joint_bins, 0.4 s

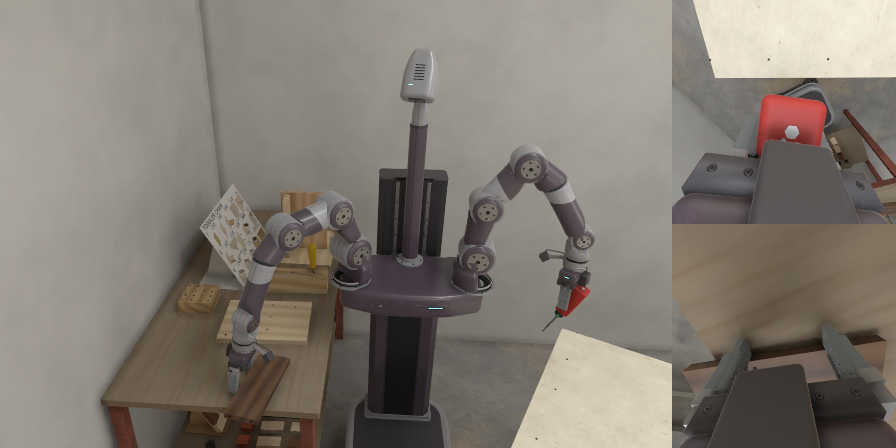R joints 51 23 62 71 -24 18 73, 279 -506 779, -4 -16 -99, -98 20 0, 94. L joints 85 3 20 124 0 32 -35, 88 469 970, 1 1 -100, 77 -64 0, 46. Torso joints 688. Base. Camera 1464 -124 1908, -89 -7 -45, -8 100 0

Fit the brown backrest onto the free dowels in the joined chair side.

100 92 162 147 109 117 171 255 128 128 128 128 128 128 128 97 128 128 128 128
